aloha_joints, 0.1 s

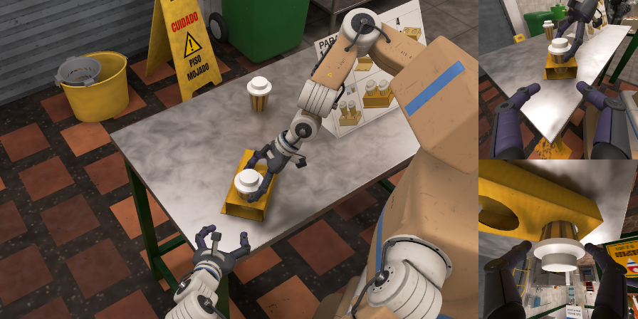R joints 111 10 -113 106 -50 -19 63, 463 -24 84, 48 31 -82, -52 85 2, 87, tips 0 -52 146, 0 52 147. L joints 36 41 -21 95 -69 16 128, 436 151 99, 20 -92 -34, -98 -20 -2, 59, tips 0 38 146, 0 -38 146. Torso joints 443. Base. Camera 71 785 1126, 32 -61 -73, -89 -45 -1
[0.627, 0.722, -0.366, 1.650, -1.212, 0.288, 2.238, 0.47, 0.000, 0.038, 0.146, 0.000, -0.038, 0.146, 1.930, 0.170, -1.972, 1.856, -0.872, -0.330, 1.103, 0.69, 0.000, -0.052, 0.146, 0.000, 0.052, 0.147, 0.443, 0.000, 0.000, 0.000]

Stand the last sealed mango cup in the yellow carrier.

[0.626, 0.722, -0.366, 1.649, -1.211, 0.288, 2.236, 0.47, 0.000, 0.038, 0.146, 0.000, -0.038, 0.146, 1.954, 0.169, -1.987, 1.873, -0.861, -0.323, 1.122, 0.69, 0.000, -0.052, 0.146, 0.000, 0.051, 0.147, 0.444, 0.000, 0.000, 0.000]
